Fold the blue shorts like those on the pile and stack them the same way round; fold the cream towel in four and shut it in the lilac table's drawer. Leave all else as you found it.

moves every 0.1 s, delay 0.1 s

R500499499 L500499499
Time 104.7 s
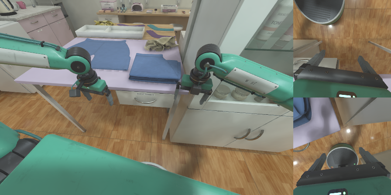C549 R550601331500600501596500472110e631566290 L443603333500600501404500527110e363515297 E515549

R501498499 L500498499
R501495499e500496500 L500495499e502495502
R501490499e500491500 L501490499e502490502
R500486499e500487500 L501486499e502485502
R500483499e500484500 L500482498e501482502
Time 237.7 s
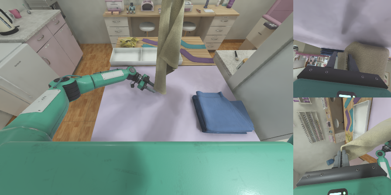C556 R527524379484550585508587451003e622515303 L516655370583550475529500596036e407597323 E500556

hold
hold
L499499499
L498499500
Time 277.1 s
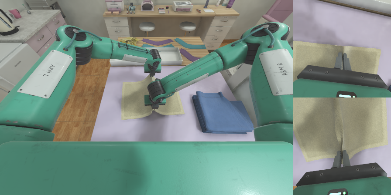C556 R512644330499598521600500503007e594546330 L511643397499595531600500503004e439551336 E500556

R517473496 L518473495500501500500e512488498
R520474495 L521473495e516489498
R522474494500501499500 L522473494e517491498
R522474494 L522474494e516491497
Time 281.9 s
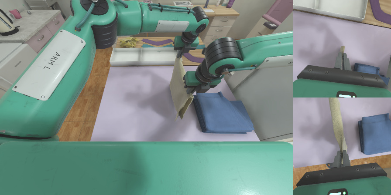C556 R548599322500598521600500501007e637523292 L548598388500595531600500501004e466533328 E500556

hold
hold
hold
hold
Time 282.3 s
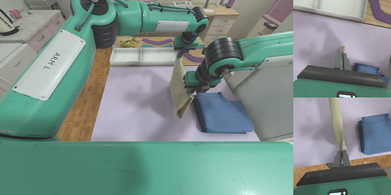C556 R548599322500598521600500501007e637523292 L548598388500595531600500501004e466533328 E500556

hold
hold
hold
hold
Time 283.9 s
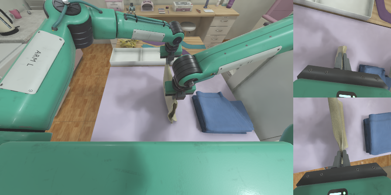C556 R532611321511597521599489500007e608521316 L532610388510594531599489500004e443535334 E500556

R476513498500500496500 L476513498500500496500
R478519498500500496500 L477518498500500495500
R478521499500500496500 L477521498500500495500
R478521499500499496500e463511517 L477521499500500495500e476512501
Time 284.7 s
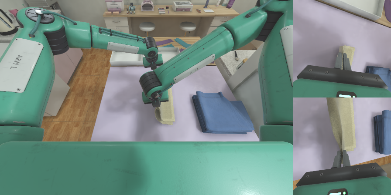C556 R512627321521595521598478501007e576530331 L512627388523592531597476501004e420544334 E500556

R479521499500500497500 L478521498500500495500
R479521498500500497500 L478521498500500495500
R479521498500500496500 L479521498500500496500e480515496
R479521498500500496500 L480520499500500496500e482515496
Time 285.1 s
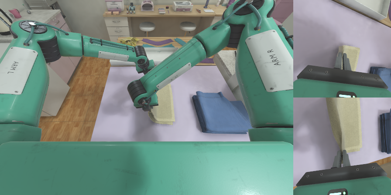C556 R503637321526594521596473501007e562538334 L503636388529590531595469501004e410550332 E500556

R481519499501500497500 L481518498500500496500e484514496
R482517499501500498500 L482517498500500496500
R483516498500500497500 L483517499500500496500
R483516499500499497500 L483516499500500496500
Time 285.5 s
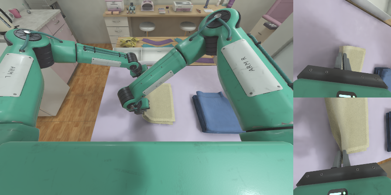C556 R495645321530593521595469500007e551545334 L495644388534589531593464501004e402555330 E500556

R483517499500499497500 L483516499500500497500
R483517499500500497500 L484517498500500497500
R483517498500500497500 L483517499500500497500
R483516499501500498500e482524497 L483516499500500496500
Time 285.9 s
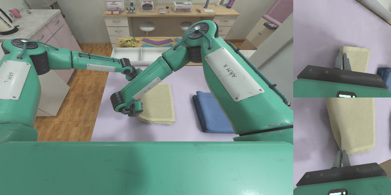C556 R487653321534592521594465501007e540552333 L487652388538587531591460501004e396561327 E500556

R484516499501500498500e488532497 L484516499501500496500e492511496
R484517499500500497500e490536497 L484517498501500497500e489512493
R484517499500500497500e489536495 L484516498500500497500e488515492
R485516498500500497500e490534494 L484516498500500497500e490515493
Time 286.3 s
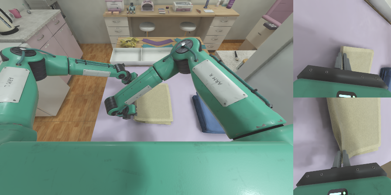C556 R480661321538590521592461500007e535567332 L479660388542585531589455500004e390567324 E500556

R490509499e494521496 L490508499500500498500e496509496
hold
hold
hold
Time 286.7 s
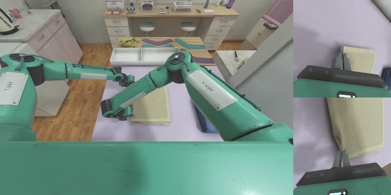C556 R476664321540589521591459500007e534572331 L476664388544584531588453500004e389568323 E500556

L501499499
hold
hold
R502499500
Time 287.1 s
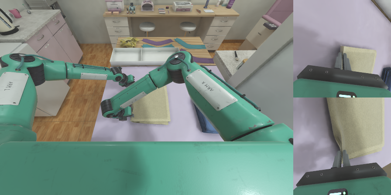C556 R476664321540589521591459500007e534572331 L476664388544584531588453500004e389568323 E500556

hold
hold
hold
R500501499500500500517 L500500498500500500520
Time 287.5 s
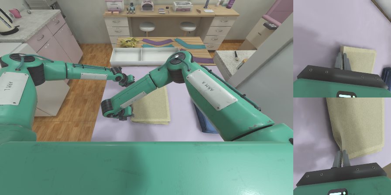C556 R476664321540589521591459500007e534572331 L476664388544584531588453500004e389568323 E500556

R499501499500500500519 L499500498500500500522
R498500499 L498500499
R496498499 L497498499500500501500
R490494499500500504500 L491493499500500505500
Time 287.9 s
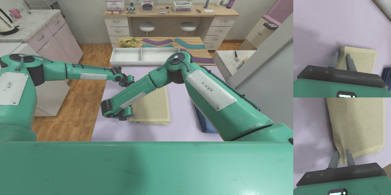C556 R475665321540589521591459500026e533573330 L475664388544584531588453500026e388569323 E500556

R485488499500500509505 L485487499501500511504
R486479499500500513500 L485479499501500514500
R492472498501500514500 L489471498500499515504
R508473498502500511500 L491473497497495511500
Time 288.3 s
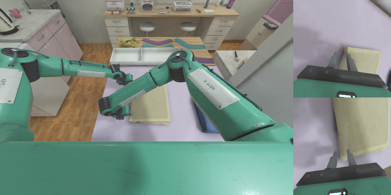C556 R470658321527594521596473500031e538568332 L469658388531590532595468500034e389559324 E500556

R522478496502500508503 L491478496496490507504e506480503
R529480496502499506500 L490481496496487504500
R530481495503499506500 L490480496496487504504
R529481495503500506500 L490481496495487504500
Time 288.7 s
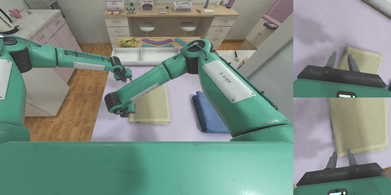C556 R478649320515596524599484501034e553561335 L464648387517594530596477516042e389550323 E500556

R529481495503500506504 L490481495495487504504
R530481496502500506500 L491481495495487503500
R530480496502500506500 L491481495496487503504
R530480495503500505500 L490481495496487504500
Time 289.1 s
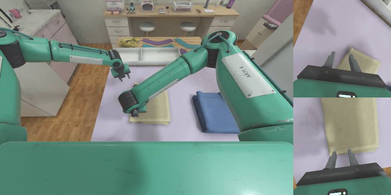C556 R491640318506596528600494501038e569554336 L460640385507597525592484536050e388545323 E500556

R528482495503500505500 L491482495496488504500
R518489497 L495488497497492502500
R506496498500500501503 L499495499e503496501
hold
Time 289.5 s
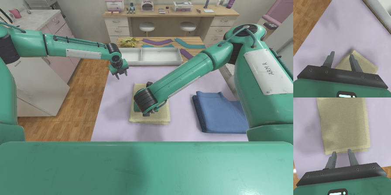C556 R500635317500595531600500501038e579551335 L456635384500598521586489550050e388541323 E500556

hold
hold
hold
hold
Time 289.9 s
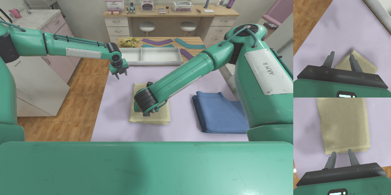C556 R499635317500595531600500501041e579551334 L457635384500598521586489549050e389541323 E500556

hold
hold
L501500500
hold
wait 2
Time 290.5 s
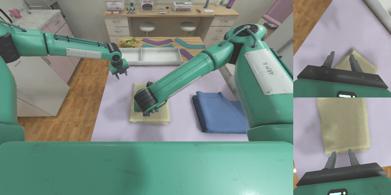C556 R499635317500595531600500501041e579551334 L457635384500598521586489549050e389541323 E500556

B497500500
B487499500
R501499498 B473498500
B460496500
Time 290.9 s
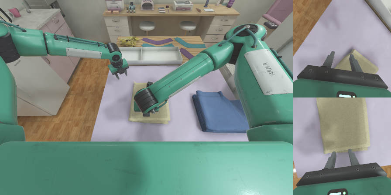C557 R500635316500595530600500501041e579551332 L457636383500598520586490549050e389541320 E500556

B450495500
B443495501
B439495501
B439495500
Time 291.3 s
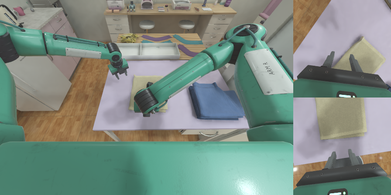C556 R499635317500595531600500501041e579551335 L457635384500598521586489549050e389541323 E500556

B443495500
B450495500
B460496500
B472498500
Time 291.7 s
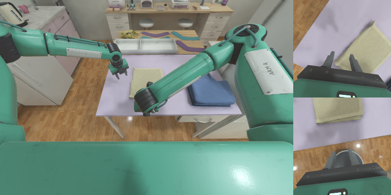C556 R499635318500595531600500501041e579551336 L457635385500598521586489549050e389542324 E500556

B487499500
hold
hold
hold
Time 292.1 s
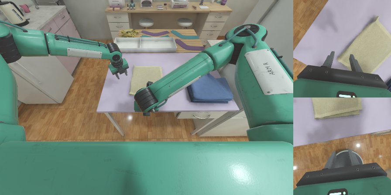C556 R500635317500595531600500501041e580551334 L457636385500598521586489549050e390542323 E500556

hold
hold
hold
hold
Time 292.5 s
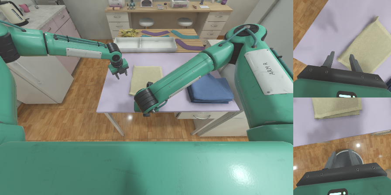C556 R499635317500595531600500501041e579551335 L457635385500598521586489549050e389541323 E500556

hold
hold
hold
hold
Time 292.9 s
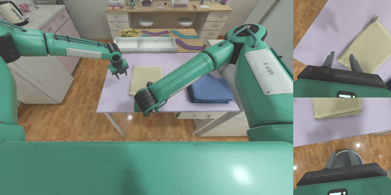C556 R500635317500595531600500501041e579551334 L457635384500598521586489549050e389541323 E500556

R500502496498502502500
R498505492495504504500
R497508488492506506500e512513499
R496511484489509509500e515517497
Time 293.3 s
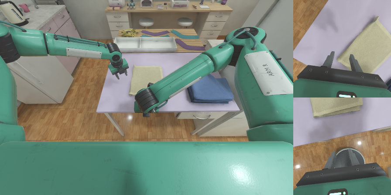C556 R499637314496597524600505495041e582555334 L457635384500598521586489549050e389541323 E500556

R494513480486512511500e518520496
R492514476482515513500e523526494
R490512474479518514500e526532491
R489511472477521515500e529536488
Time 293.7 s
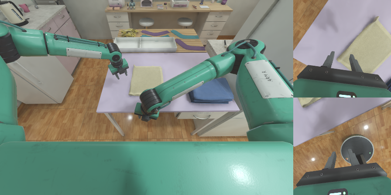C556 R495643305481598502594518470041e590565332 L457635384500598521586489549050e389541323 E500556

R487509471474524517500e532537484
R486506472471527517500e535539480
R486502476469530517500e536540475
R487499482468533517500e538539470
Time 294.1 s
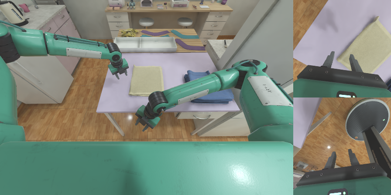C556 R489646294453585475568517429041e604582324 L457635384500598521586489549050e389541323 E500556

R490498488466535516500e539538465
R493496495464537516500e539536460
R498496504462539515500e539533456
R506499512462540514500e538528452
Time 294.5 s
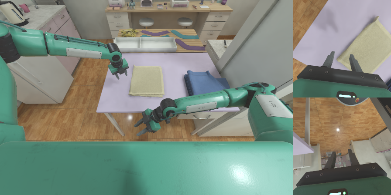C556 R486644292421555473519480404041e620597307 L457635384500598521586489549050e389541323 E500556

R515503519462541514500e537523449
R524507524463542513500e536517447
R534513528464543512500
R545518529466542512500
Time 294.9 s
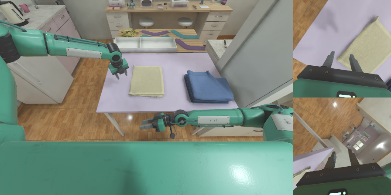C556 R496648303405530506474431433041e636605284 L457635385500598521586489549050e389541323 E500556

R555524527469542511500e529499448
R565528523471542510500e526490454
R572530518474541509500
R579531511477540507500
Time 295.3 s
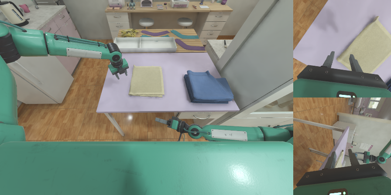C556 R523660313418528550463407491041e648602263 L457635385500598521586489549050e389542323 E500556

R583529505481538506500
R583525499485536504500
R582521493488534503500
R579517488490531502500
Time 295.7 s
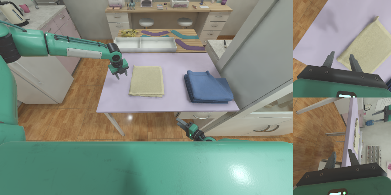C556 R560671314451539578477408532041e655591248 L457635385500598521586489549050e389542323 E500556

R573512485493528501500
R566507484495525499500
R558503484497521499500
R550500485498518499500
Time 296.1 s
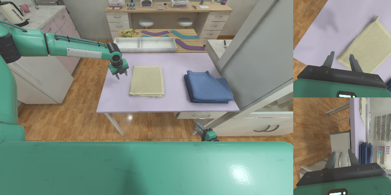C556 R590675307482546587493411545041e659581241 L457635385500598521586489549050e389542323 E500556

R541499487499515498500
R531498489500511498500
R522498492500507499500
R513498495500505499500
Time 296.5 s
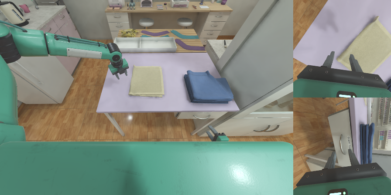C556 R604675302498547588499412547041e660575239 L457635385500598521586489549050e389542323 E500556

hold
R499499499
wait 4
R498498499
hold
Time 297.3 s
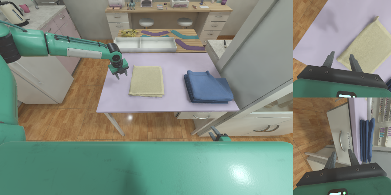C556 R606675302500547588500412547041e660575239 L457635385500598521586489549050e389542323 E500556

hold
hold
R500505508500500500497
R502512517
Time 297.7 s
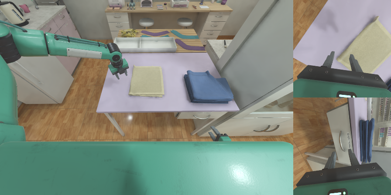C556 R606676303500547588500412547038e660576239 L457635385500598521586489549050e389542323 E500556

R503515521
R503514521500500500496
R502513520
R502513519
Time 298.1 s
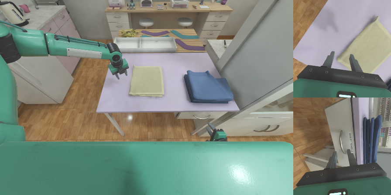C556 R607682312500547588500412547034e658582241 L457635385500598521586489549050e389542323 E500556

R503514520
R503513519
R502508511
R500502503
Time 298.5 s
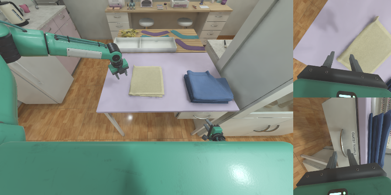C556 R608688320500547588500412547034e657588243 L457635385500598521586489549050e389542323 E500556

hold
R499498499
R499499500500500500497
R499502505500500500497
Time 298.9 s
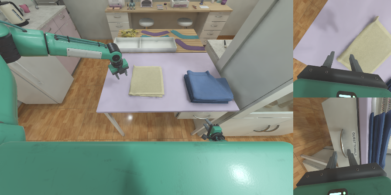C556 R608688320500547588500412547031e657588243 L457635385500598521586489549050e389542323 E500556

R499505510
R499508517
R498510520
R499509518
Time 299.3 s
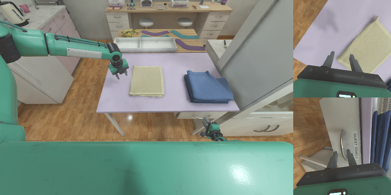C556 R608691327500547588500412547031e655592245 L457635385500598521586489549050e389542323 E500556

R499506513
R499502507
hold
hold
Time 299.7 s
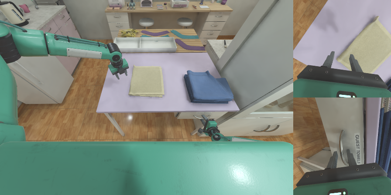C556 R608693331500547588500412547031e654595247 L457635385500598521586489549050e389542323 E500556

R499499499500500500470
hold
hold
hold
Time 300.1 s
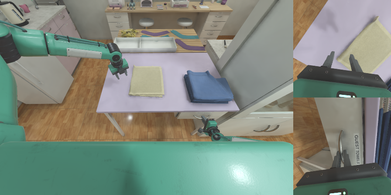C556 R608693331500547588500412547010e654595247 L457635385500598521586489549050e389542323 E500556

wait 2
R499500495
R499499492
R499499486
R499499479
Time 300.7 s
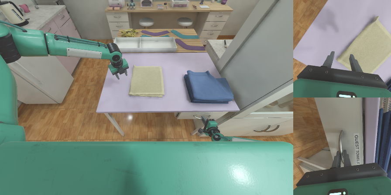C556 R608693329500547588500412547010e654594245 L457635384500598521586490549050e389541323 E500556

R499499473
R499499470
R499499467
R499499464
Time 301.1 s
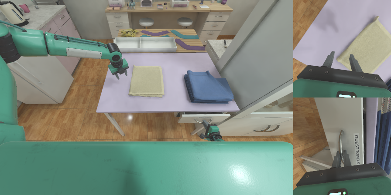C556 R608693319500547589500412547010e655592243 L457635384500598521586489549050e389541323 E500556

R499499461
R499499460
R500499459
R500499459
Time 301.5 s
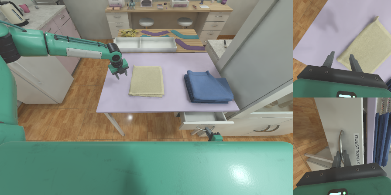C556 R608693305500546589500411546010e656590239 L456635385500598521586489549050e389541323 E500556

R499499459
R499499460
R499498460
R499498462
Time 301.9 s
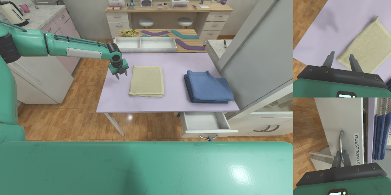C556 R608693290500547589500411547010e657588235 L456635385500598521586490549050e388541323 E500556

R499498466
R499498469
R499498472
R499498476
